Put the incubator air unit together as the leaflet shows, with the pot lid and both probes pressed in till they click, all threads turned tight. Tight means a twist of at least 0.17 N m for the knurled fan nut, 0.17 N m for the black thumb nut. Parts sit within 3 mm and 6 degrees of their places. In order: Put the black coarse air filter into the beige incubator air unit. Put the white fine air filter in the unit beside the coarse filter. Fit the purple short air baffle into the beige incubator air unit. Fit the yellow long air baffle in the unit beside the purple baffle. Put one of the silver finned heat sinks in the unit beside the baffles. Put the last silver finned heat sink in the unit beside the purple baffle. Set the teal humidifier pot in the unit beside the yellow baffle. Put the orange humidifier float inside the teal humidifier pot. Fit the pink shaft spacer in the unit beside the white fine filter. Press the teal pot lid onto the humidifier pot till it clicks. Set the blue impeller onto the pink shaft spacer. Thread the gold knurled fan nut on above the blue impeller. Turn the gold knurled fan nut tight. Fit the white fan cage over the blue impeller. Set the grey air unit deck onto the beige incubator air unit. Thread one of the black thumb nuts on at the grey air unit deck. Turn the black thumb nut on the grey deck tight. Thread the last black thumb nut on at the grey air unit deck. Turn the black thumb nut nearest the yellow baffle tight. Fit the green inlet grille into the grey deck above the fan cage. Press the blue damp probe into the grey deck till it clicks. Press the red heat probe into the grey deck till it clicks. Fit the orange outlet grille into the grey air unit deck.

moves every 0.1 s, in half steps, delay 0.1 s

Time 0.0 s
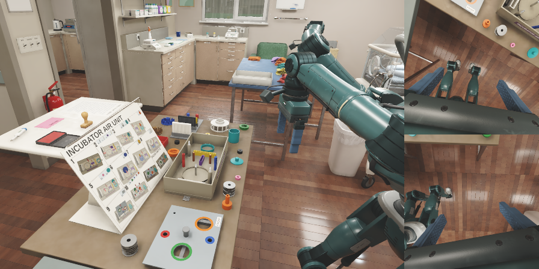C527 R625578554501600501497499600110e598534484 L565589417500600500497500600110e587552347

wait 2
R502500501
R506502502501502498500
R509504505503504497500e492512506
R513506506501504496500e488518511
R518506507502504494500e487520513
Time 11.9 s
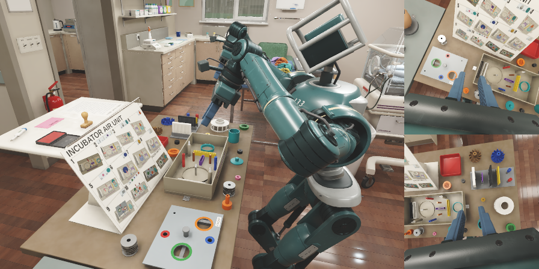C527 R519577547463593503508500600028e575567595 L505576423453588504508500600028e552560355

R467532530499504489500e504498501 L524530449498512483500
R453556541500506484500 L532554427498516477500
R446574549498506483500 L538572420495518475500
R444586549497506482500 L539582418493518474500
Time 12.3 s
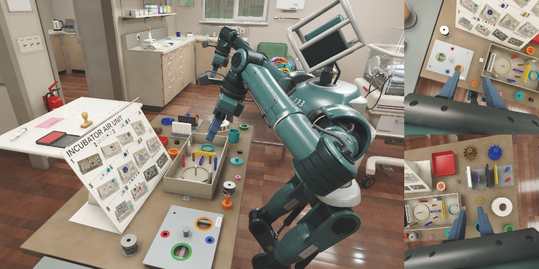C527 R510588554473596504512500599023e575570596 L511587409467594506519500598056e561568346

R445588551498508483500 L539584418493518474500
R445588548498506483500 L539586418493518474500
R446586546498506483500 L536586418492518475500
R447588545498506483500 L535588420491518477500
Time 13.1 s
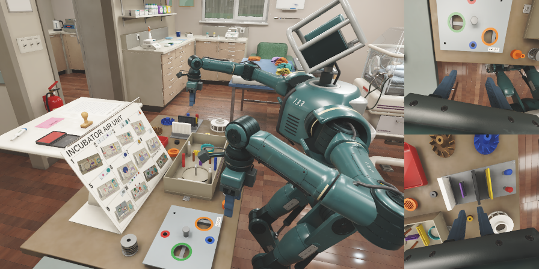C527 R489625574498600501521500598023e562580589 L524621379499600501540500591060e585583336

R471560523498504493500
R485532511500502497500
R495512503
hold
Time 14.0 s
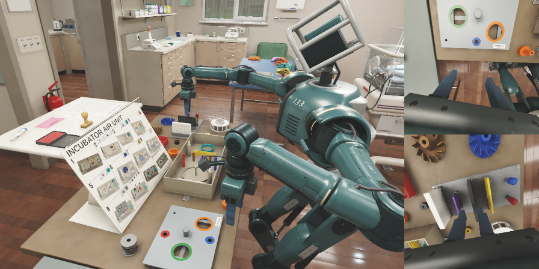C527 R484636578502600501522499598023e557585586 L525622378500600500541501591060e586583336

R497542503
R498524499499498502500
hold
R500500500500500500500
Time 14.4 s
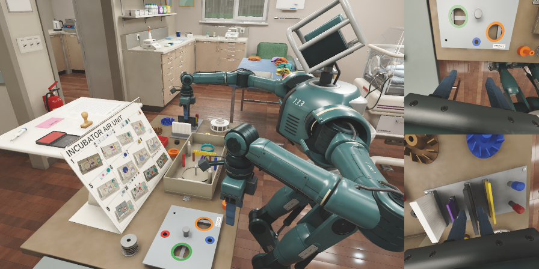C527 R484643579501600500521500598023e557587586 L525622378500600500541501591060e586583336

hold
R500500500500500500477
hold
hold
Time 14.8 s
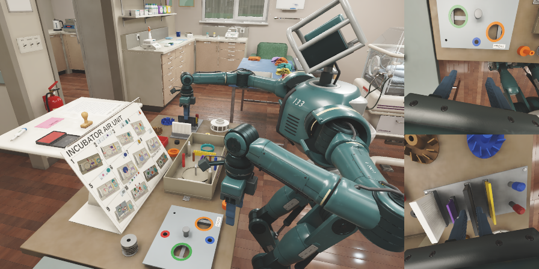C527 R484643579501600500522500598011e557587586 L525622378500600500541501591060e586583336

hold
hold
hold
R500496500
R500476500
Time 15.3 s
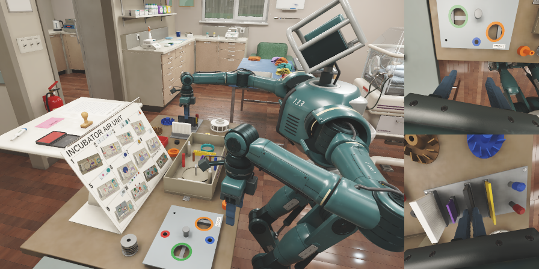C527 R484643579501600500522500598007e557587586 L525622378500600500541501591060e586583336

R500452497
R501424483
R502410463e495458493
R505412434
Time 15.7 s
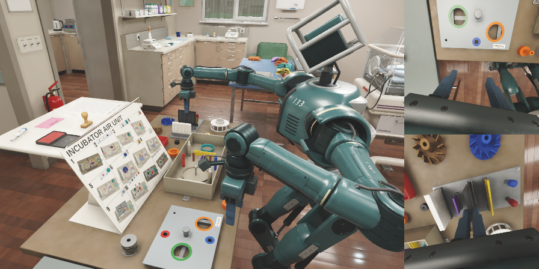C527 R484629575501600500522500598007e557581585 L525622378500600500541501591060e586583336

R508428408
R508448390
R509464383
R508476377
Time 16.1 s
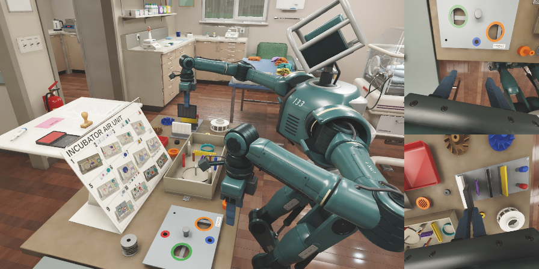C527 R485617554501600501522499598007e553577581 L525622378500600500541501591060e586583336

R508484374e466484459
R510492376
R510498376
R510502376
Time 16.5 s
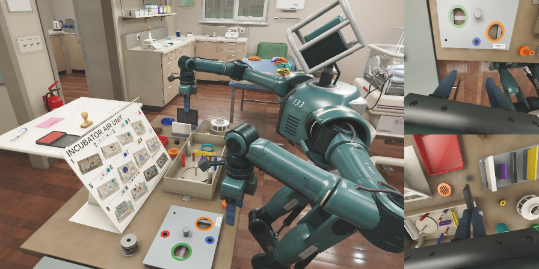C527 R487614528501600501522499598007e545574571 L525622378500600500541501591060e586584336

R509506373
R510508376
R510512376e461494421
R508514377
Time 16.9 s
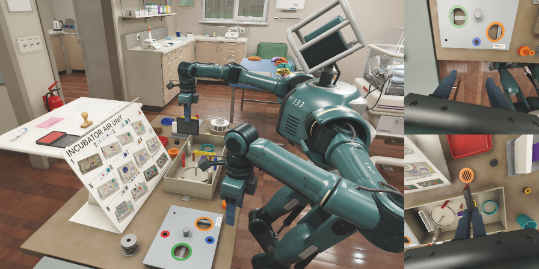C527 R489616502501600501522499598007e537574556 L525622378500600500541501591060e586584336

R508516377
R510522376
R508522377500500500500
R509524380e487502396
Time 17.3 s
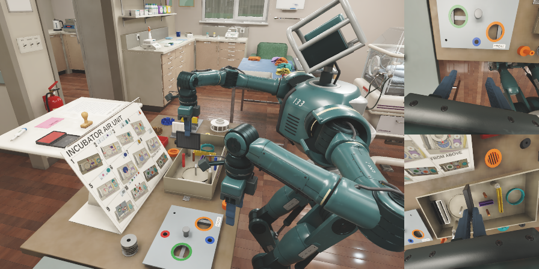C527 R490620476501600501522498598007e531575537 L525622378500600499541501591060e586583336

R509528380
R510534378
R509540383
R508542405
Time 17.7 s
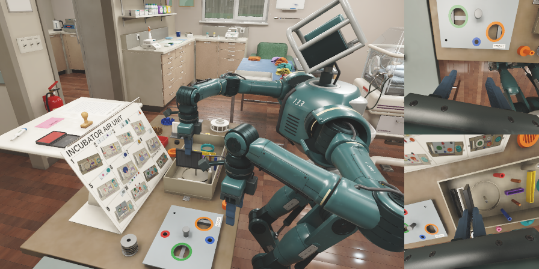C527 R492627451501600502522498598007e531578513 L525622378500600500541501591060e586583336

R505542431
R501528464
R499510489
hold
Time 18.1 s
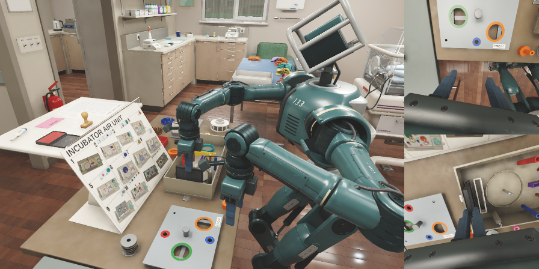C527 R493633441501600501522499598007e533581503 L525622378500600500541501591060e586583336

R500500500
R500500500
R500502500
R497508503
R495514503
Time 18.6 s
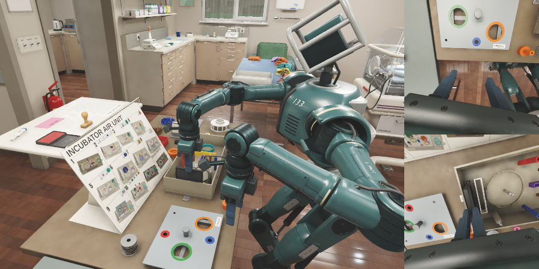C527 R493633442500600501522499598007e533582503 L525622378500600500541501591060e586583336

R496518502
R498516499
R500510500
hold
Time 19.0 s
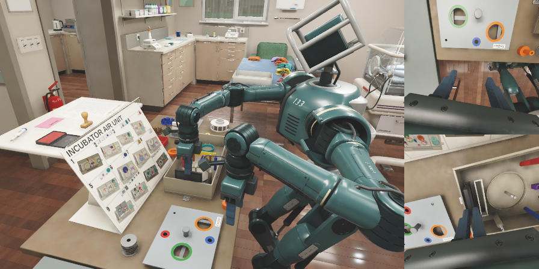C527 R492636442500600501522499598007e533583503 L525622378500600500541501591060e586583336

hold
hold
R500514500
R500526500
R498530499e500510500
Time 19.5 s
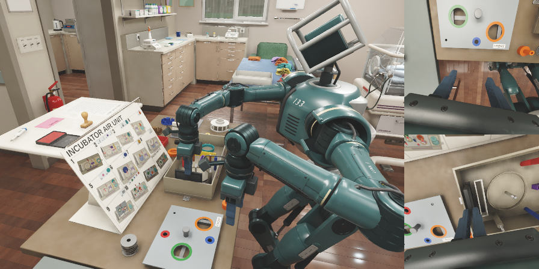C527 R492637442500600501522499598007e533584503 L525622378500600500541501591060e586583336

R498530499e500506497
R500522500e500504500
Re498508499
R500514500
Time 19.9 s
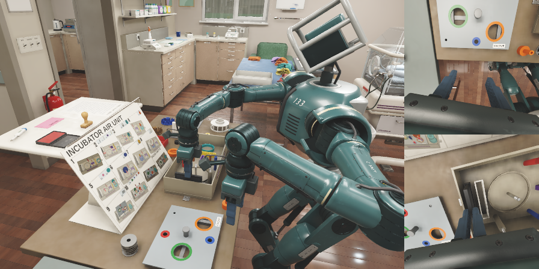C527 R492639442500600501522499598007e533584503 L525622378499600500541501591060e586583336

R500510500
hold
R500508500
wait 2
R500518500
R500524500
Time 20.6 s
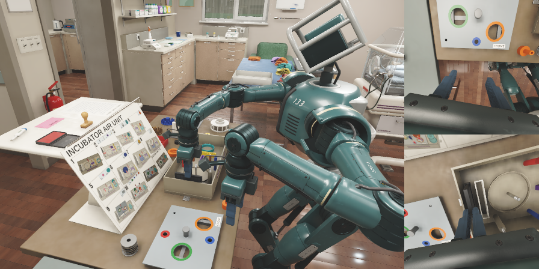C527 R492639442500600501522499598007e533584503 L525622378500600500541501591060e586583336

R500526500
hold
R500518500
R500510500
hold
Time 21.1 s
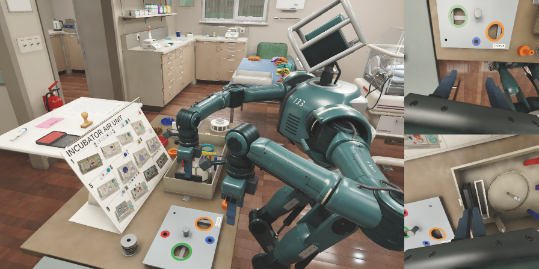C527 R492639442500600501522499598007e533584503 L525622378500600500541501591060e586583336

R500508500
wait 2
R500520500
R500530500
R500532500
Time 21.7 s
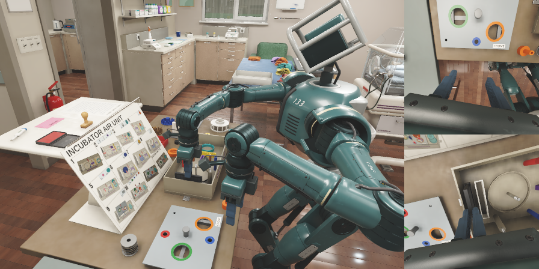C527 R492639442500600501522499598007e533584503 L525622378499600500541501591060e586583336

R500530500
R500520500
R500512500
R500508500
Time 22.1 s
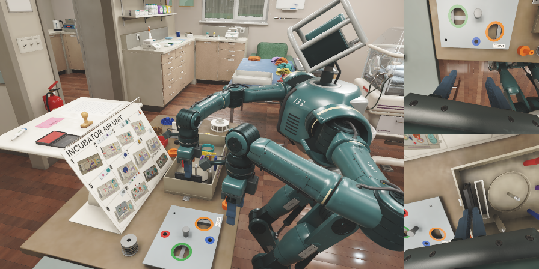C527 R492639442500600501522499598007e533584503 L525622378500600500541501591060e586583336

hold
hold
R500494500
R500480500
R500468500
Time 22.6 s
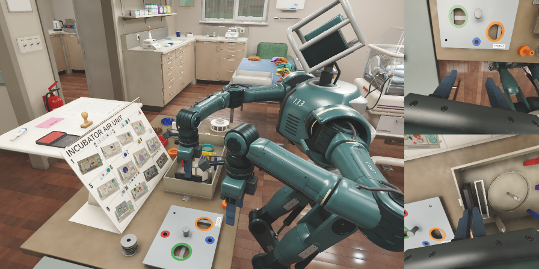C527 R492638442501600501522499598007e533584503 L525623378500600500541500591060e586583336

R500464500
R500474500
R500488500
hold
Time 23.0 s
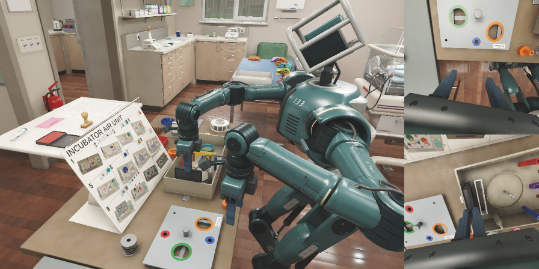C527 R492633442501600501522499598007e534581503 L525622378500600500541501591060e586583336

hold
R500508500
R500516500
R500520500
R500516500
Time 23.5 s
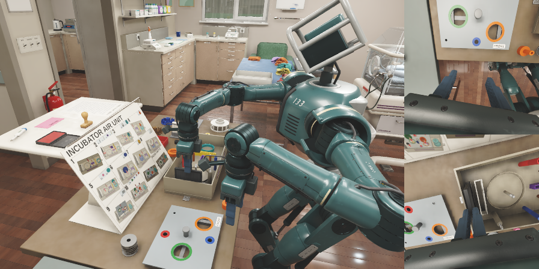C527 R492635442501600501522499598007e533582503 L525622378500600500541501591060e586583336

R499510502
hold
hold
hold
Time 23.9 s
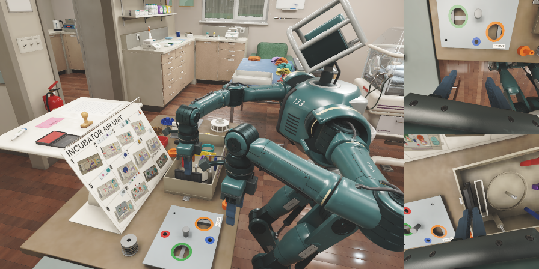C527 R492636442501600501522499598007e533583503 L525622378500600500541501591060e586583336

R500514500
R500524500
R500528500
R500530500
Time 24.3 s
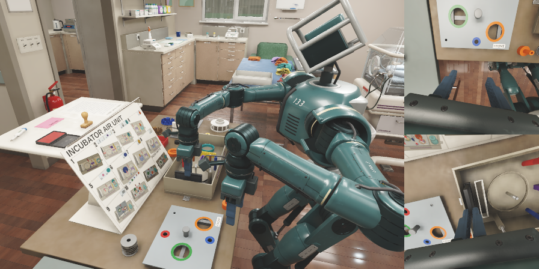C527 R492638442500600501522499598007e533584503 L525622378500600500541501591060e586583336

R500530500
R499532502
R499534502
R499532502
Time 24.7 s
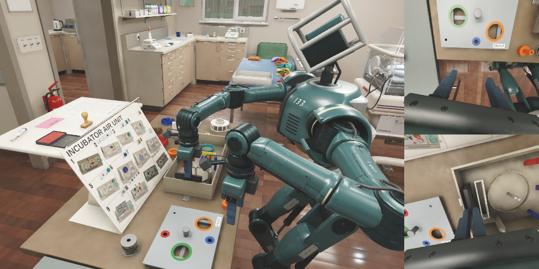C527 R492639442500600501522499598007e533585503 L525622378499600500541501591060e586583336

R500522500
R500512500
R500510500
hold
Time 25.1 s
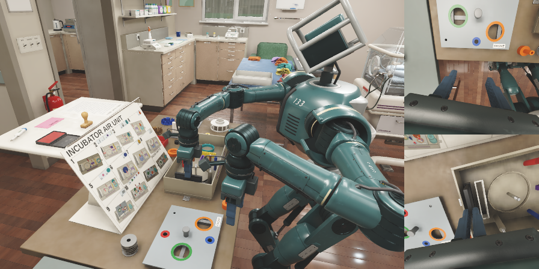C527 R492639442500600501522499598007e533585503 L525622378500600500541501591060e586583336

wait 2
R499518502
R499524502e500504503
R499532502
R500538500
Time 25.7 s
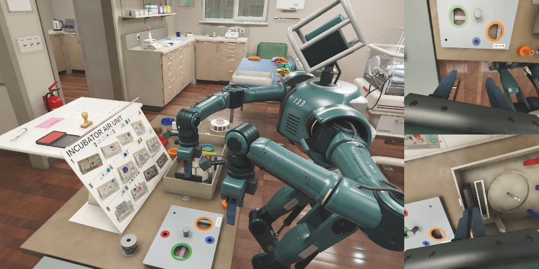C527 R492639442500600501522499598007e533584503 L525622378499600500541501591060e586583336

R500540500
R500538500
R500526500
R500512500
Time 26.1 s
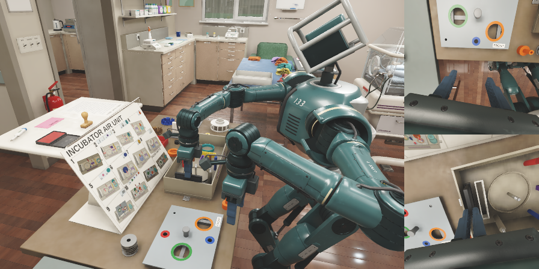C527 R492639442499600501522499598007e533584503 L525622378499600499541501591060e586583336

R500510500
hold
hold
hold
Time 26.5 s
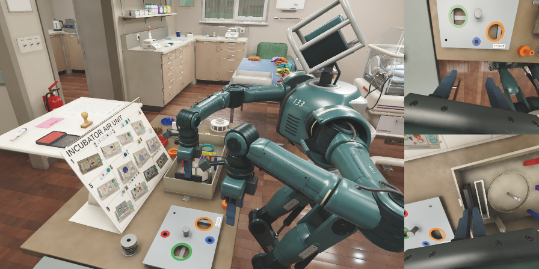C527 R492639442500600501522499598007e533584503 L525622378500600500541501591060e586584336

R500510500501500498515
hold
hold
hold
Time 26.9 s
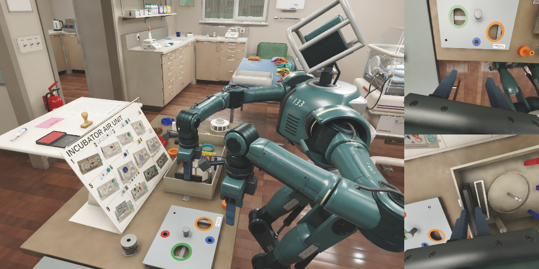C527 R492640442500600502522498598022e533585503 L525622378500600500541500591060e586583336

R500496500 L500500500
R500482500
R498466506
R495456535
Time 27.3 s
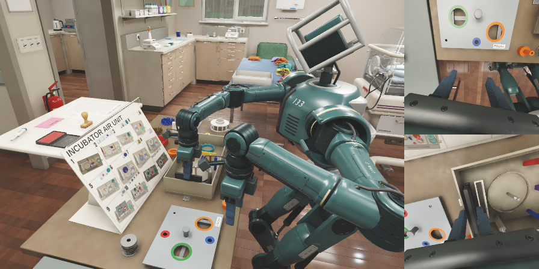C527 R492637442500600502522498598022e533583503 L525622378500600500541501591060e586583336

R491456568
R486466595e484478598
R485476612
R486488618498500499500
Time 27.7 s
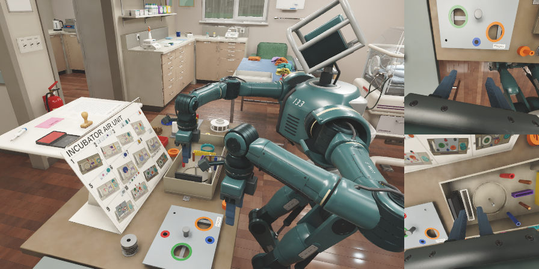C527 R489629460500600502522498598022e530579522 L525622378500600500541500591060e586584336

R484492617
R484496617
R486496618e514498592
R484498619e521496590
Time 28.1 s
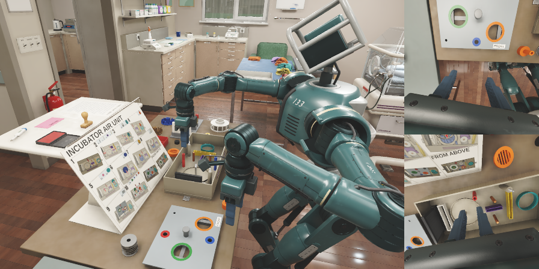C527 R487628485501600501522499598022e532579543 L525622378500600500541500591060e586583336

R483500618e525500583
R484504619e527504577
R486504618e531504572
R484504619e530504564
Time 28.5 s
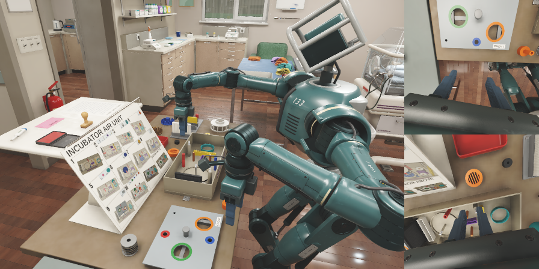C527 R484628510501600500522499598022e537579560 L525623378500600500541500591060e586583336

R483504618e529502555
R484506617
R484508617
R484510617
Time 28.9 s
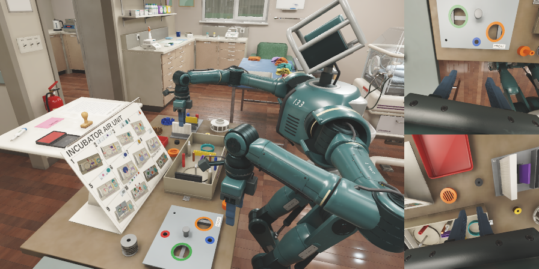C527 R480630534501600500522499598022e544581571 L525622378500600500541500591060e586584336

R485512612
R486516595
R490518572e511500515
R495512537
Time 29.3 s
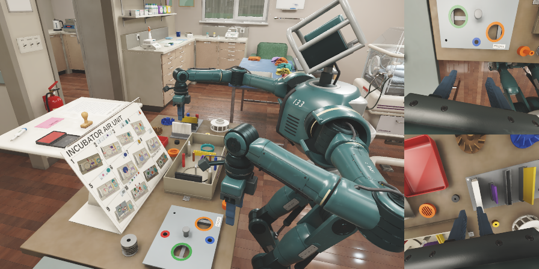C527 R478633554502600500522500598022e548582577 L525622378500600500541501591060e586584336

R499504514
hold
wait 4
R500500497
hold
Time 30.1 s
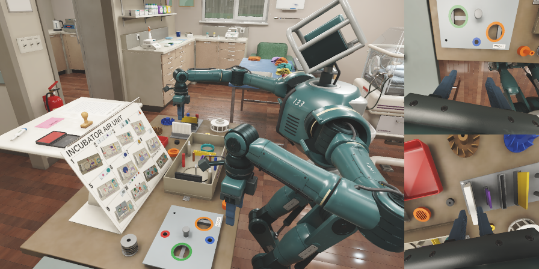C527 R478633556501600500522499598022e548582577 L525622378500600500541501591060e586584336

hold
hold
R502520501500500500508
R502542501
